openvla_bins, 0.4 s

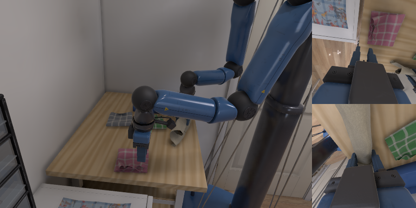R 134 86 1034, -7 89 44, -95 -20 26, 43. L -48 175 709, -7 85 52, 9 -51 85, 24. Base. Camera 583, 6 -90 -44

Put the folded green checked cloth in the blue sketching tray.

128 123 126 128 128 128 105 128 128 128 128 128 128 66 128 128 128
